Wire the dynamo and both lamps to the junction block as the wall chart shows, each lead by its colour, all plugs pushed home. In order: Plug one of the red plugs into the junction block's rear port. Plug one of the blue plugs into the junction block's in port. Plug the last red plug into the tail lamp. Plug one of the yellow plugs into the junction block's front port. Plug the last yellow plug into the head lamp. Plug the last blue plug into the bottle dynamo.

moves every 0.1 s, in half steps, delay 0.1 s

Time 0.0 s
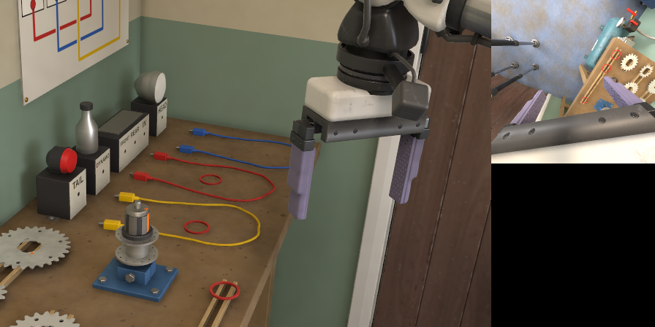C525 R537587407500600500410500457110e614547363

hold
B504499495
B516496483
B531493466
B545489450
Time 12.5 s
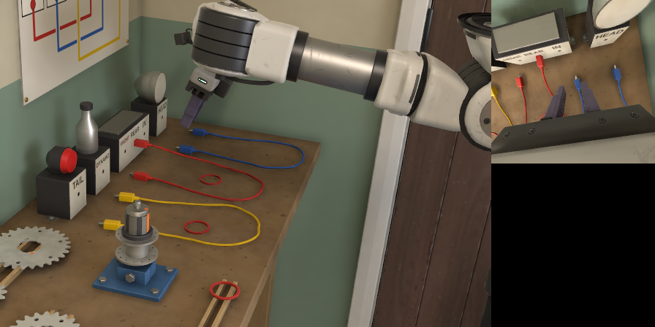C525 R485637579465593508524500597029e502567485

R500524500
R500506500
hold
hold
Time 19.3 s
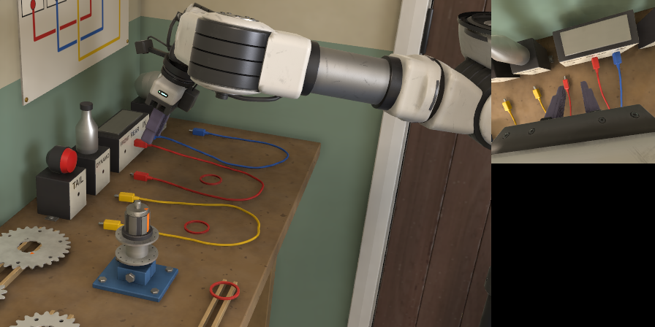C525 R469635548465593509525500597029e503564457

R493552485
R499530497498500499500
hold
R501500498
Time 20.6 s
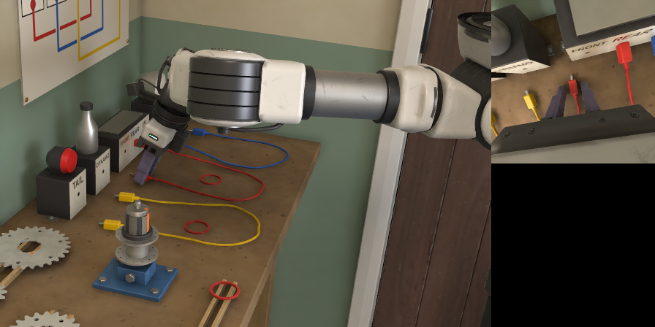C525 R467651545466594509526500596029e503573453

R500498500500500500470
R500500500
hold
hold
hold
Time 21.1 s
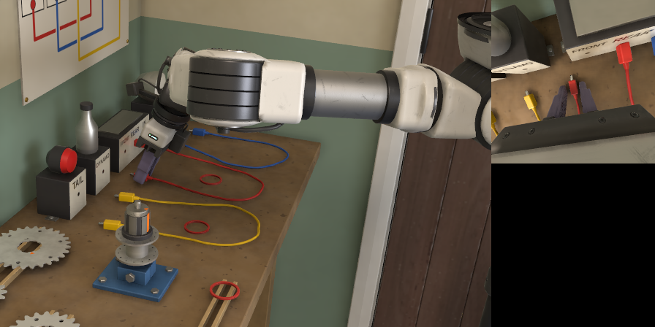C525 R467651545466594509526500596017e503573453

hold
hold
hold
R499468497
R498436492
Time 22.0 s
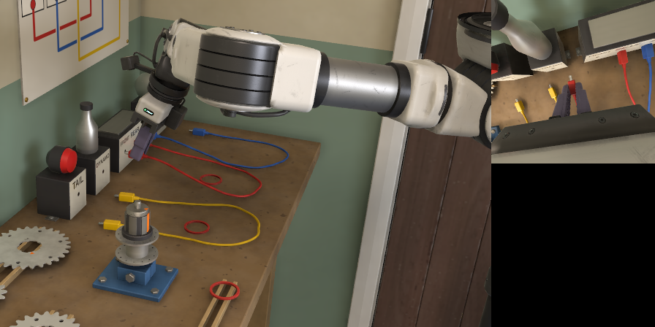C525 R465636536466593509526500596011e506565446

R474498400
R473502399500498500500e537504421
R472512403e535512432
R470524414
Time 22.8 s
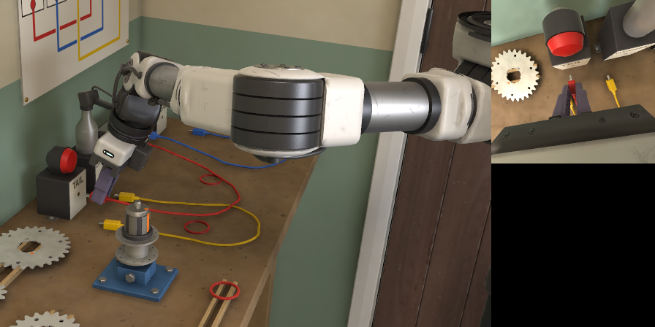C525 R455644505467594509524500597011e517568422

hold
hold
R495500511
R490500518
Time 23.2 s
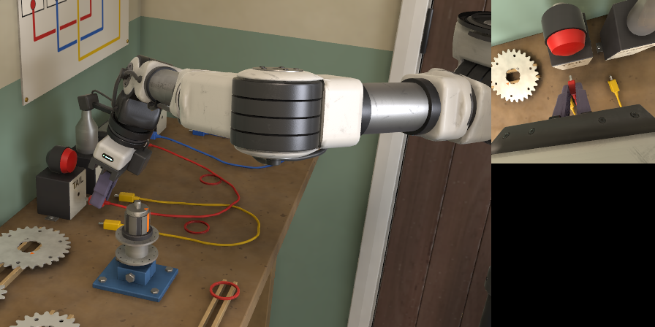C525 R455644505466594508524500597011e516569422

R487500518
R488498511
R487498505
R486500503
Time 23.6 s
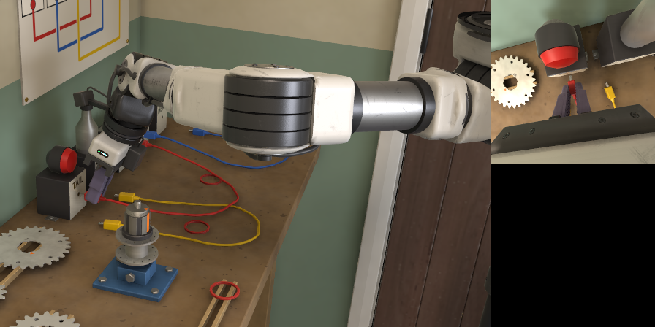C525 R452644508466594508524500597011e514569426

R485500504
R483500503
R481500504
R481500504
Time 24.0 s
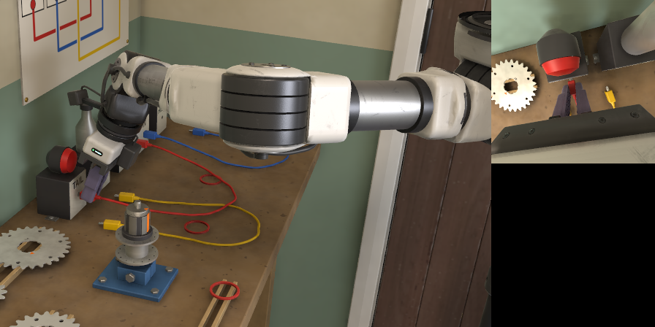C525 R450644509467594508525500597011e513569427

R483500503
hold
hold
R496500499
R504500498
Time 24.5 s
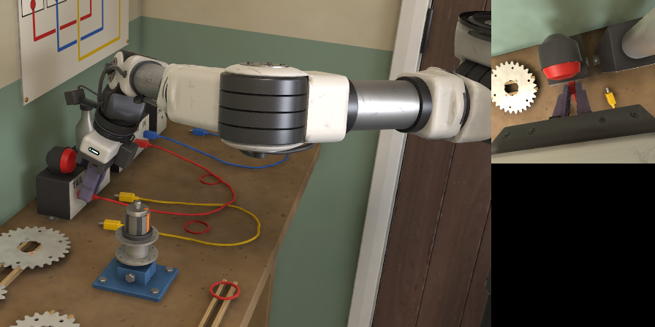C525 R449644509467594508525500597011e513570428

hold
hold
R504498498500500500518
hold
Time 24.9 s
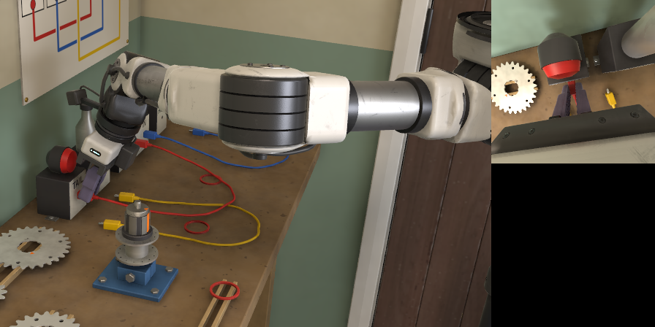C525 R449644509466594509525500597011e513570427

hold
hold
hold
hold
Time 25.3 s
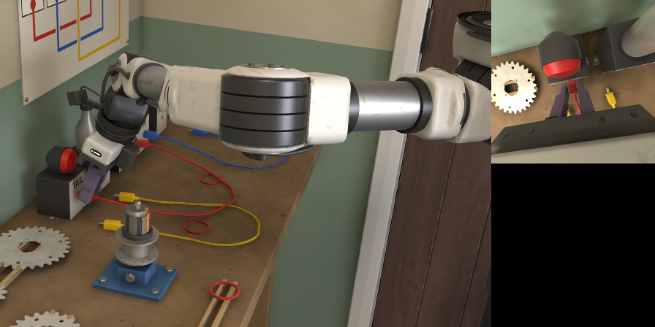C525 R450644509465593509525500597026e514569427

R503496499
R513472492501496498500
R528448480501492498500
R547460460500484500500
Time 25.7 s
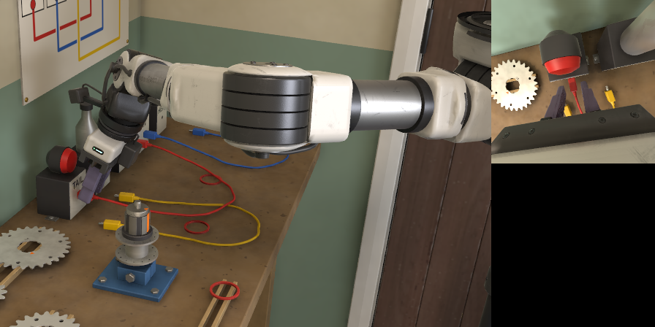C525 R451642508466594508524500597029e514568426

R559492446498478499500
R545528456499482497500
R524544475499490497500
R508536491
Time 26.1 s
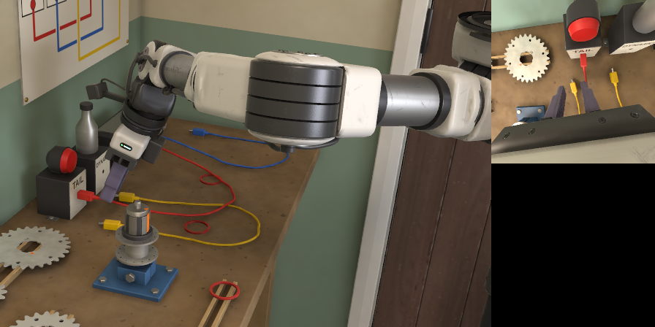C525 R461639499466594504511500599029e520564418

R503514499500498500500
hold
hold
R499518502
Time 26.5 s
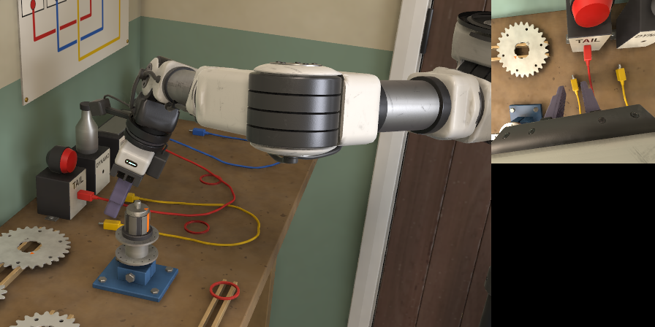C525 R462643498466594503509500600029e520566417

R498534503500498500500e493528503
R499540504e493532503
R501534503e495520504
R500520500
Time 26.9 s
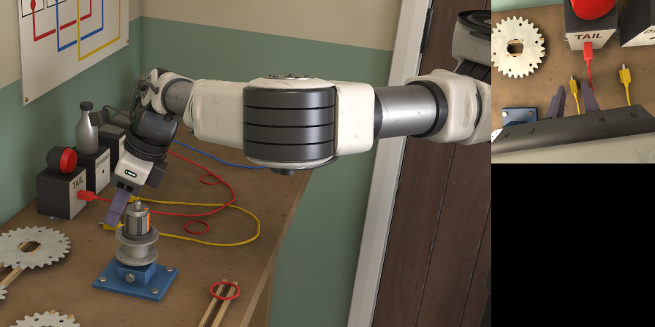C525 R462649499466594503508500600029e519570418

hold
hold
R500500500500500500470
hold
hold
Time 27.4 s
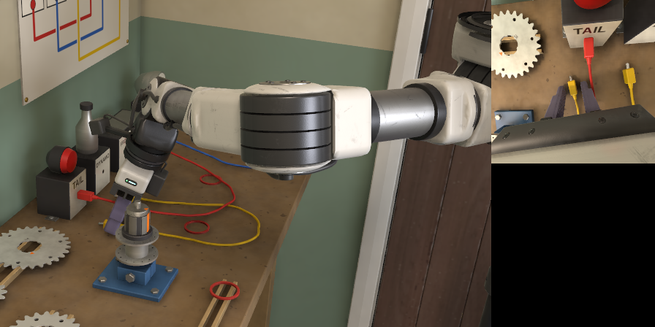C525 R462651499466594503508500600029e519571418

hold
hold
hold
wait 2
R501466503
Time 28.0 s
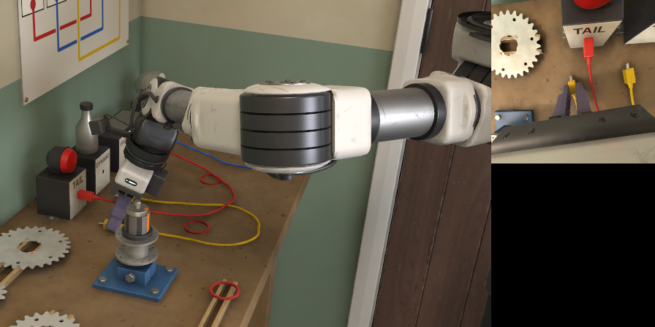C525 R462651499466594503508500600011e519571418

R502434508
R504422532500504500500
R508436562500506500500
R511462586500508500500
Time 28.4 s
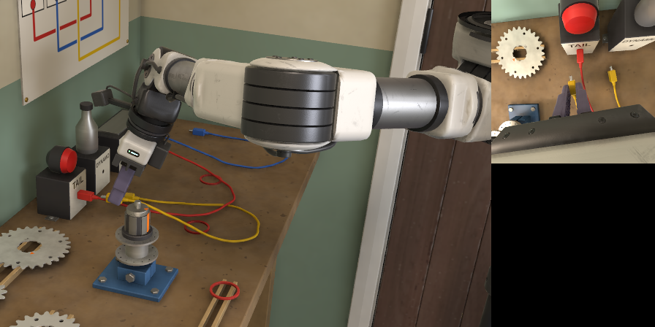C525 R463639503466594504510500599011e519565419

R512486598500508500500
R513498604500508500500
R515500605500510500500
R515500605500510500500e465512578
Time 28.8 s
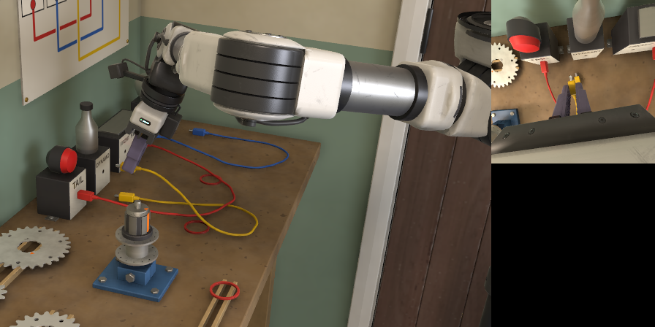C525 R465636524466594505516500599011e511563433

R513502604500510500500e468516585
R510512602500508500500
R507524592500508500500
R500538563
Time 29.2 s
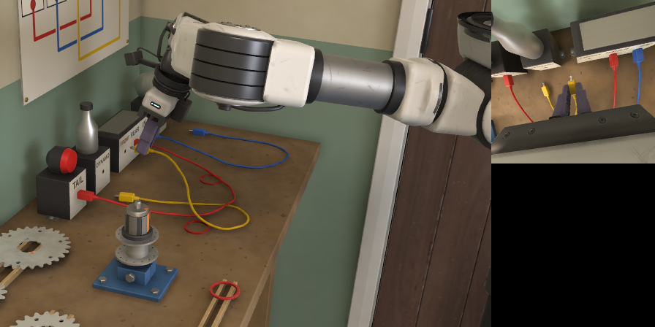C525 R468637545467594507522501598011e504565451

R494542533
R495530511502502501500
hold
hold
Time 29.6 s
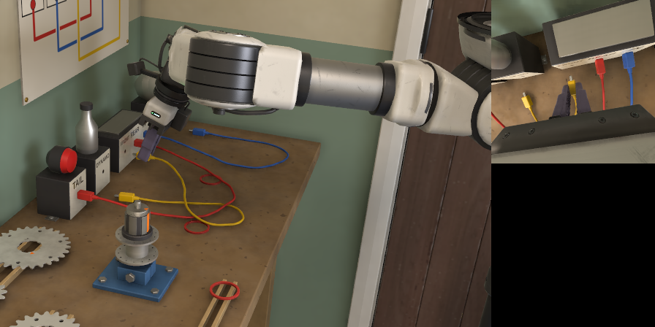C525 R467644552467594508524500597011e502570460

hold
R498500499
hold
R498500499
R497500501
hold
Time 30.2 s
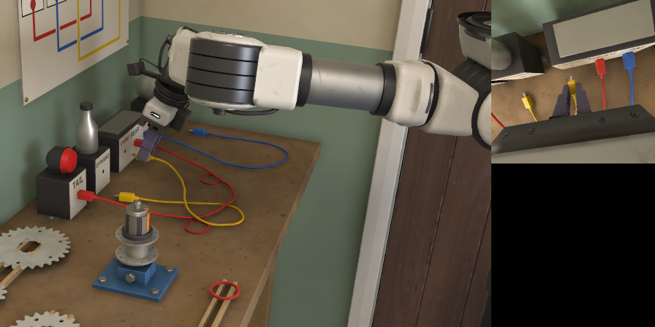C525 R467644552467594508525500597011e502570460

R500500500
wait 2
R494500508
R488500514
R486500513
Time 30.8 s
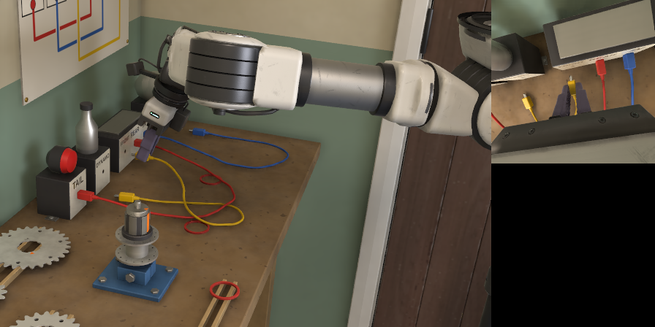C525 R466644552466594508525500597011e502570460

R487498508
R488498506
R487500505
R485502504
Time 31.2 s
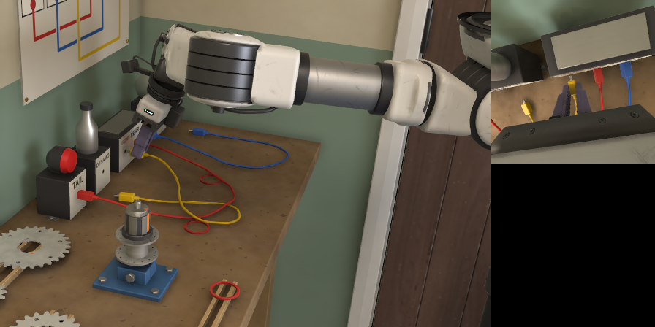C525 R463644555467594508525500597011e502570463

R483500503
R483500503
R481500504
hold
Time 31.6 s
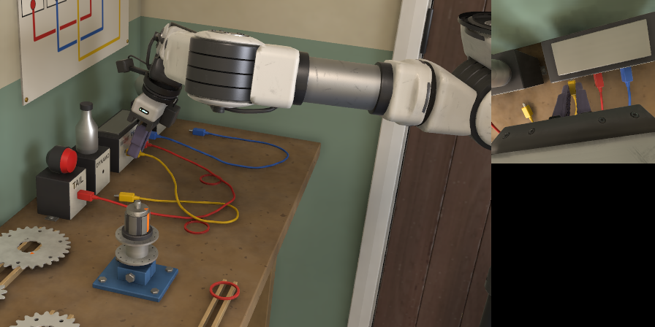C525 R462644555468594508525500597011e501571464

R487500501
hold
hold
R496500499
R501500498
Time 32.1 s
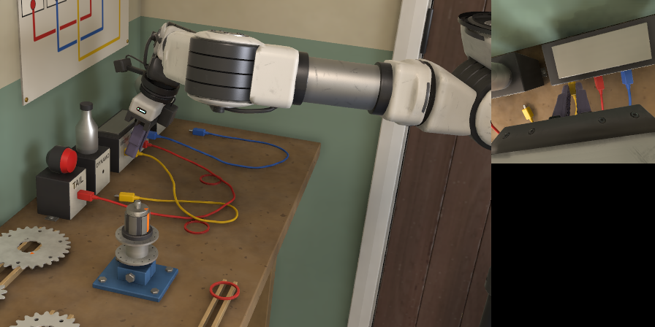C525 R461644555468594508525500597011e501571465

hold
R501500498
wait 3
R504500498
hold
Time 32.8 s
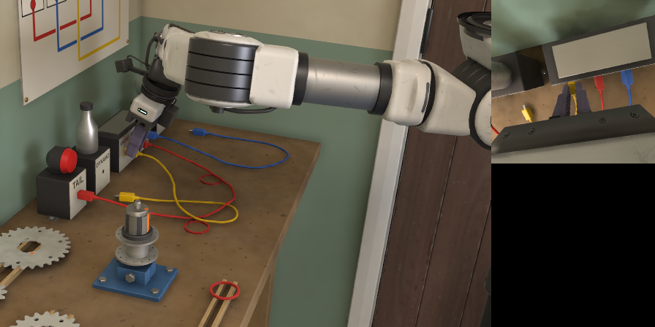C525 R461644555466594509525500597011e501571464

hold
R500500500500500500500
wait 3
R500500500500500500518
hold
hold
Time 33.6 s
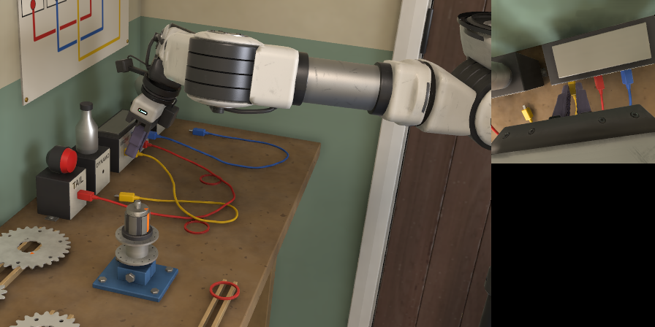C525 R461644555466594509525500597011e501571464

hold
hold
hold
R504486498
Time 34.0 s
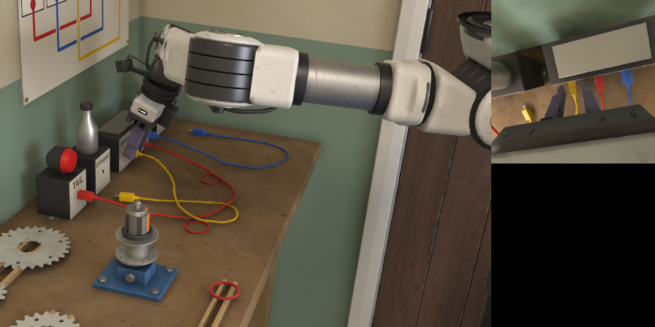C525 R461644555466594509525500597029e501571464

R511456491500498500500
R519436472500496500500
R528440442500490500500
R529460416499486497500
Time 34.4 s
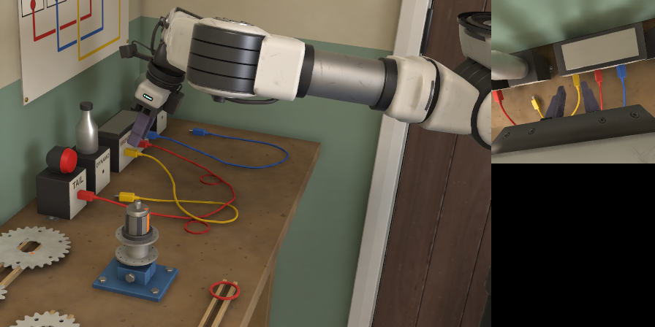C525 R464635551466594508523500597029e502566461

R519482399498482499500
R501504396500482500500
R485528405500482500500
R478548426500486500500
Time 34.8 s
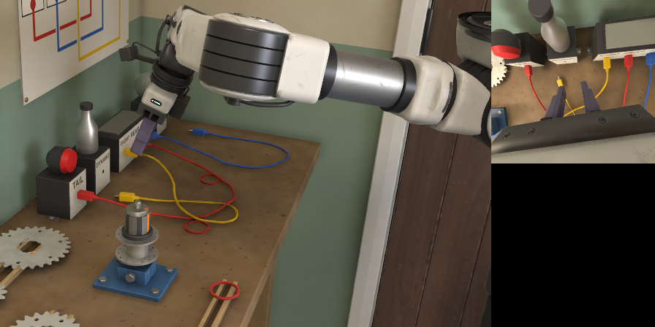C525 R466632531465594504511500599029e507561444

R484558460498492499500
R493552485
R498528499
hold
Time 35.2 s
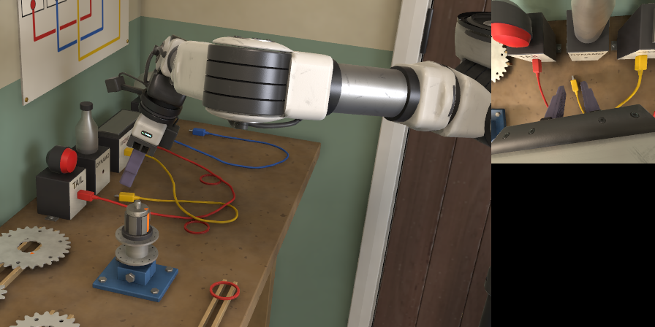C525 R464643523466594502505500600029e509565438

hold
hold
R500500500
hold
R503500499
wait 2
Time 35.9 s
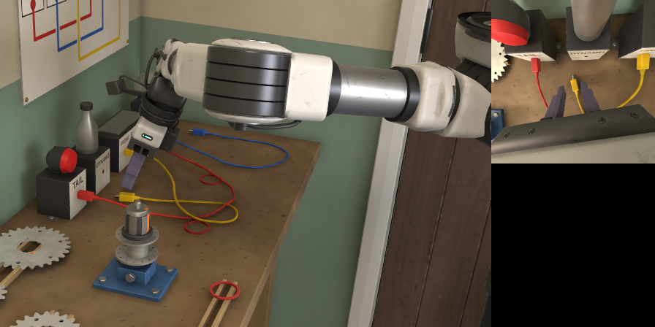C525 R464643523465594502506500600029e508566438

hold
R499518502500498500500e497518501
R499534502500496500500
R499540502500496500500
R499532502
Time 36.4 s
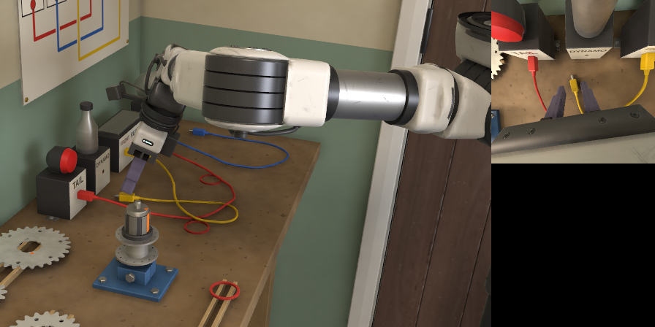C525 R464647523466594501504500600029e508569438

R500520500500498500500
hold
hold
R500500500500500500470
